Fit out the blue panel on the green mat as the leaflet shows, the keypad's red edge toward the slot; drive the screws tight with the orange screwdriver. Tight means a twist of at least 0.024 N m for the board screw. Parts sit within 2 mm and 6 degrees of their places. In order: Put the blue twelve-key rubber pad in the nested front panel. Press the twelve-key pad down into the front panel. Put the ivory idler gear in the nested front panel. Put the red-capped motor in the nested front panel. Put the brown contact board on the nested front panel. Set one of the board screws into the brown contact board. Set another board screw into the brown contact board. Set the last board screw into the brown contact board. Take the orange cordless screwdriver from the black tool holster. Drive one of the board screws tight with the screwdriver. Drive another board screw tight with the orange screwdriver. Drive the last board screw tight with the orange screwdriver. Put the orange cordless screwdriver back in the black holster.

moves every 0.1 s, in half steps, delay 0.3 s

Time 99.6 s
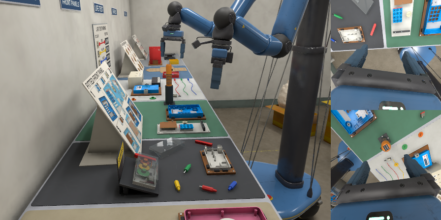C519 R504546595493600495406494532094e577515627 L540557483489599494524508597094e611527525

hold
B502503504
B507510513
R499500497 B513520525
B519530537
B523537546
B526543553
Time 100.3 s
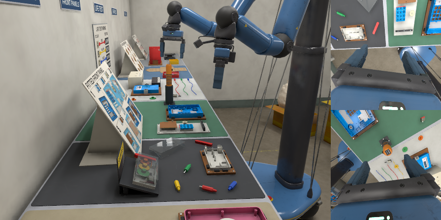C519 R503545589492600495405494530094e575515624 L542556479489599493521509597094e611527523

B528545557
B528545556
B526542553
B522537547
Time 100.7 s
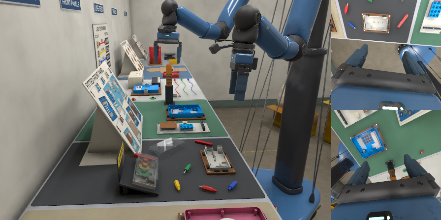C519 R496546548494600494401495516094e565515597 L552558444491599492507508599094e614527501

B518529537
B513520526
B507510514
hold
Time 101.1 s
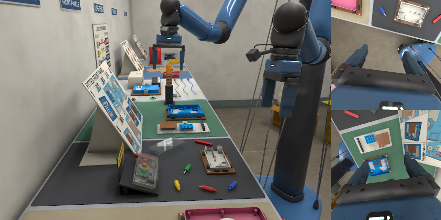C519 R498546505494600494400494500094e557515563 L568558411492599491492508599094e621527476

hold
hold
hold
hold
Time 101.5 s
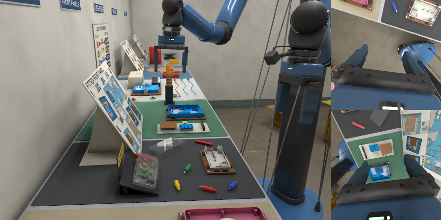C519 R499546495495600494400494497094e556515552 L573558404492599491488508599094e624527469

hold
L501500498
hold
hold
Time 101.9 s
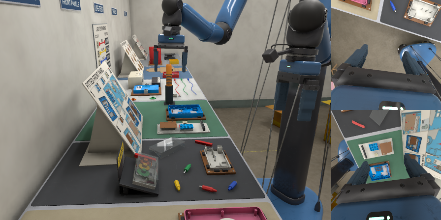C519 R499546496495600493400494497094e556515553 L573558405492599491488508599094e624527469

R501500503499498502460
R504514500501486507460
R508528498504472514460
R513540498507458520463
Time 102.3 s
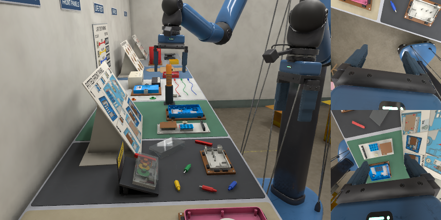C519 R499546496494600493400494497094e556515552 L573557405492599491488509599094e624527469

R516550500509448525500
R518556501513442527500
R518558501516440529500
R518560501521440529500
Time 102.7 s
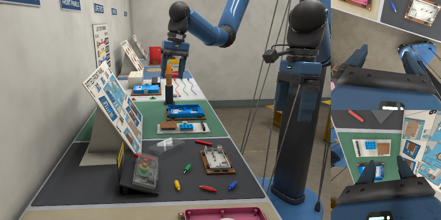C519 R501553496484599494406483472051e561518555 L573558405492599491488508599094e624527469

R519560499524440531500
R519560499527440530500
R519558499529442530500
R519558499532444529500
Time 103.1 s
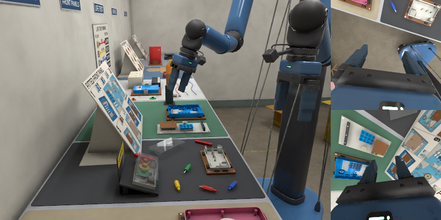C519 R505566496465594496434472431050e572524560 L573557405492599491488508599094e624527469

R518558501533448527500
R515552501531454523500
R513546500528462520500
R512542499520476513500
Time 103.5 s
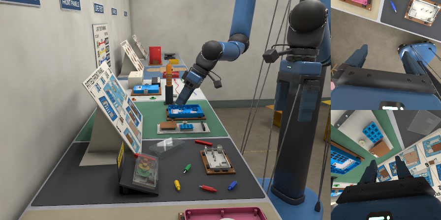C519 R509579496447584498476482405050e580528566 L573557405492599491488508599094e624527469

R507536499510488507500
R503520499503494504500
R500506500502498501500
hold
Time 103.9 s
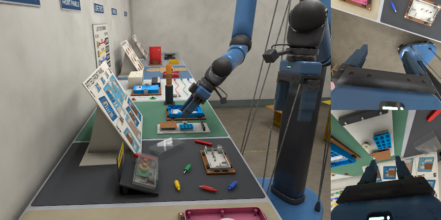C519 R512589496437577498502499400050e584529567 L573557405492599491488508599094e624527469

hold
hold
R502514501
R504528500498502499500
R504530497
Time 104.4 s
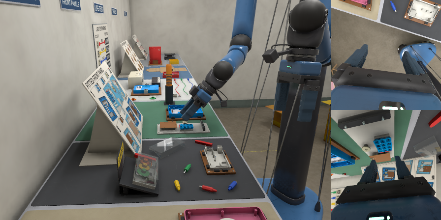C519 R512591495436577498503500400050e584529567 L573557405492599491488508599094e624527469

R501526498
R500522500
R502516501
R502508501
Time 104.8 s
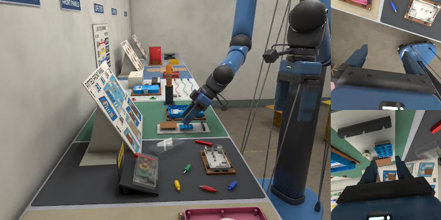C519 R512596495436577498502500400050e583528566 L573557405492599491488508599094e624527469

hold
hold
R500500500500500500488
R500500500
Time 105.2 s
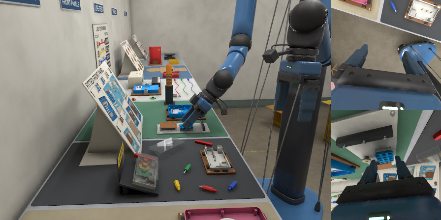C519 R512599495436577498502500400050e583528565 L573557405492599491488508599094e624527469

hold
hold
hold
hold
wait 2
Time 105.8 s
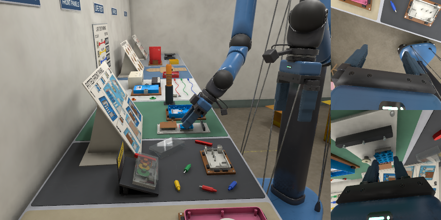C519 R512599495436577498503499400041e583528565 L573557405492599491488508599094e624527469

R500480500
R501462503
R501462514
R500472530
R500486550
R501496566
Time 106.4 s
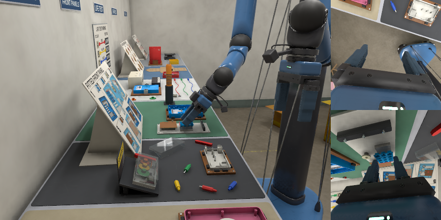C519 R512595495436577498503499400041e584529566 L573557405492599491488508599094e624527469

R501500582
R501500594
R504500598
R504500593
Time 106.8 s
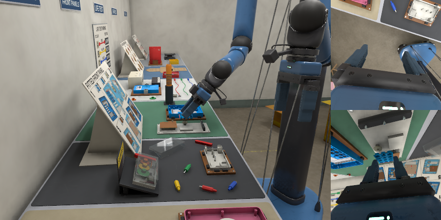C519 R513592506436577498503499400041e587531576 L573557405492599491488508599094e624527469

R502502576
R502504560
R500514541
R501524523
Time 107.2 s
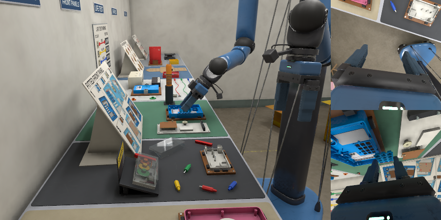C519 R513592526436577498503499400041e596533592 L573557405492599491488508599094e624527469

R500518509
R499504502
hold
hold
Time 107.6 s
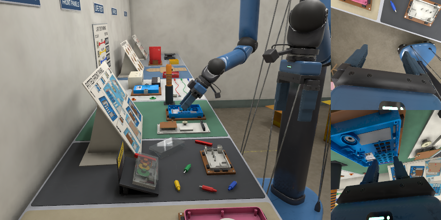C519 R513595536436577498502499400041e601532597 L573557405492599491488508599094e624527469

hold
R501506498
R502514496502500501500
R501516498
R500512500
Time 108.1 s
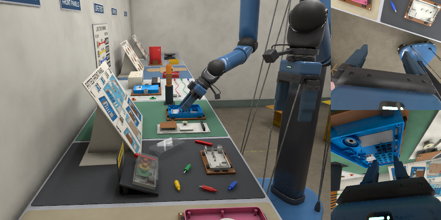C519 R513595536436577498502500400041e601532597 L573557405492599491488508599094e624527469

R500510500
R500508500
R502506501
R502506501
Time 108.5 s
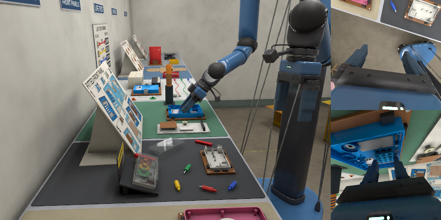C519 R513598536436577499502500400041e600532596 L573557405492599491488508599094e624527469

hold
hold
hold
hold
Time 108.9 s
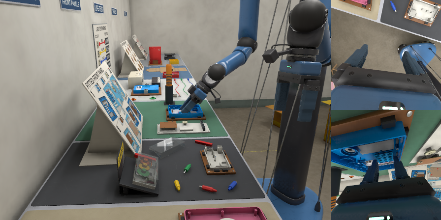C519 R514600536436577499502500400041e600532596 L573557405492599491488508599094e624527469

hold
R500500500500500500510
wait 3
R500500500500500500503
hold
hold
R499500497
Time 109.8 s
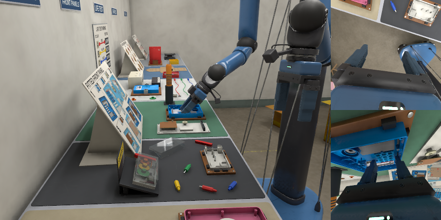C519 R514600536436577499502501400051e600532596 L573557405492599491488508599094e624527469

hold
hold
hold
R500482500
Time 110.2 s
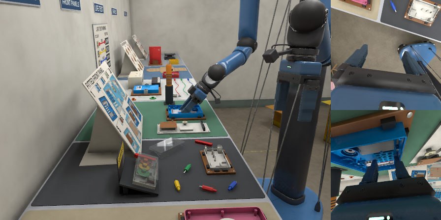C519 R514600536436577499502500400044e600532596 L573557405492599491488508599094e624527469

R501464498496500498485
R501466489486506488500
R502476480476512478500
R500486475471514473500
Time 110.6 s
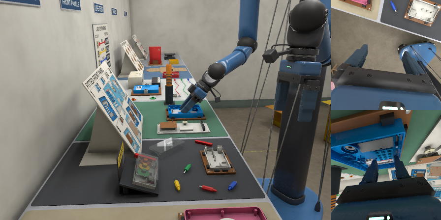C519 R513598536436577498502500400044e600532596 L573557405492599491488508599094e624527469

R500496475472516471500
R500500470470520468500
R502502467466522461500
R504500463465526456500
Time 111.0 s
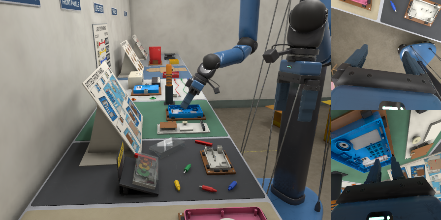C519 R514593531449585489492482402029e600532595 L573557405492599491488508599094e624527469

R505498462465528451500
R503496461467528448500
R503496461470528445500
R503494461473528445500
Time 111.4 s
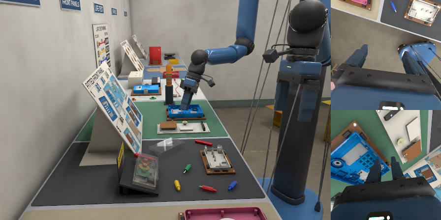C519 R514593524473592473466465413029e594533589 L573557405492599491488508599094e624527469

R504494463476526444500
R505494466480522448500
R503494470485520456500
R501494473488518459500
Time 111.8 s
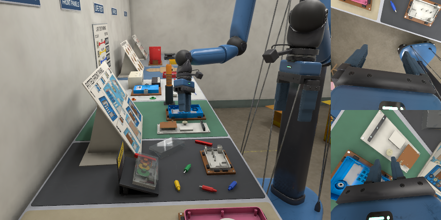C519 R515593515503589455435468431029e583531583 L573557405492599491488508599094e624527469

R502498476488516459500
R502508480491512466500
R501516485495508472500
R502512492497504485500
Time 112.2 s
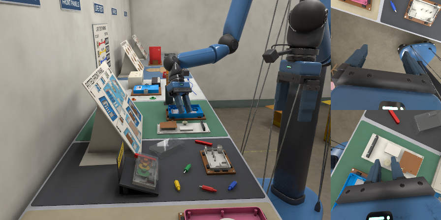C519 R516592509525578443417487445029e572529578 L573557405492599491488508599094e624527469

hold
hold
hold
hold
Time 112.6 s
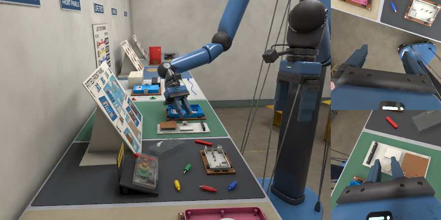C519 R516594506535571439413500450029e563525574 L573557405492599491488508599094e624527469

hold
hold
hold
R498512499500502500500
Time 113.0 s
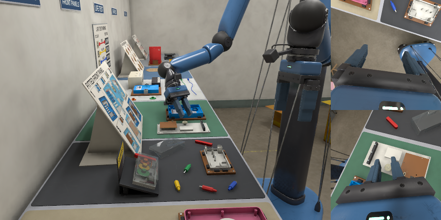C519 R516594506535571439413499450029e563525575 L573557405492599491488508599094e624527469

R498526499501502498500
R498526499
R500520500
R500510500
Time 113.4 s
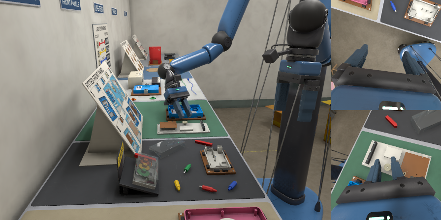C519 R516596506535571439413500451029e563525574 L573557405492599491488508599094e624527469

hold
hold
R502500501502500501490
hold
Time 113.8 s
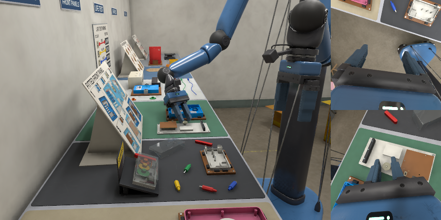C519 R515600505535571439413500451029e560524573 L573557405492599491488508599094e624527469

hold
hold
hold
hold
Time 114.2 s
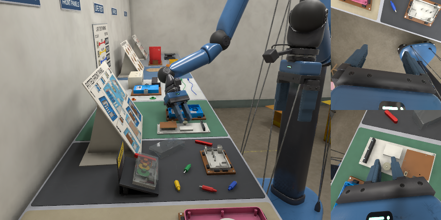C519 R516600506535572439413500451029e561524573 L573557405492599491488508599094e624527469

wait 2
R499480502499500502500
R498464504500496504500
R501468510502484517500
R504480518504472530500
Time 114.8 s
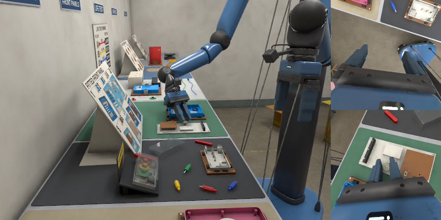C519 R516599506535572439413500451022e561524573 L573557405492599491488508599094e624527469

R505490521504466534500
R505500521505466532500
R502504522505464532500
R502504526507458533500
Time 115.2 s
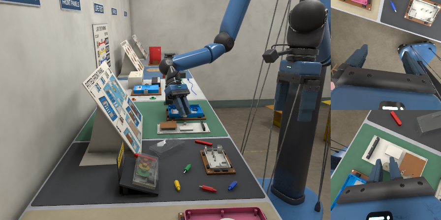C519 R516593509531578446422488438022e566526575 L573557405492599491488508599094e624527469

R503502529512450536500
R504502530514446537500
R503502531514442537500
R503504533516440534500
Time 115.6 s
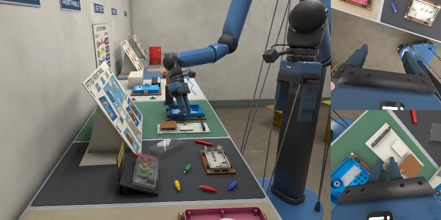C519 R516594514524588458449475418022e570528577 L573557405492599491488508599094e624527469

R503502533518440530500
R503502533521438528500
R503502533523436524500
R503500533525436520500
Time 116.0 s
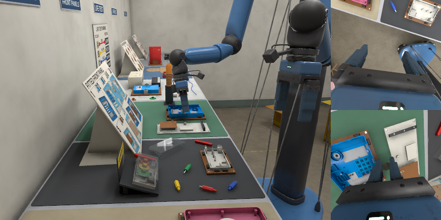C519 R517594521513597477497478403022e575529577 L573557405492599491488508599094e624527469

R503500533525436516500
R503500533527436513500
R503498533530438512500
R503498531532438508500
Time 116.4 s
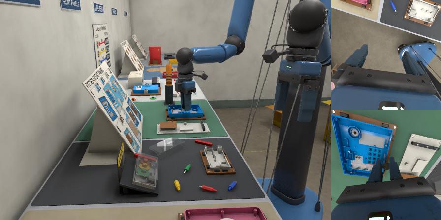C519 R517595528501600499546498411022e579530578 L573557405492599491488508599094e624527469

R503498533534438505500
R503498533536438501500
R503498533538440498500
R503496531540442494500
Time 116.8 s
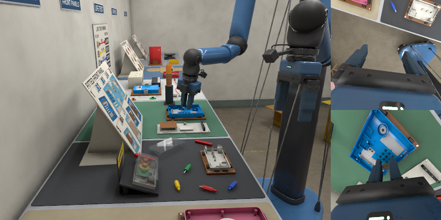C519 R518594535490597520581520445022e582531578 L573557405492599491488508599094e624527469

R503496531539446491500
R503496529537450490500
R504496527536454488500
R503498524536458488500
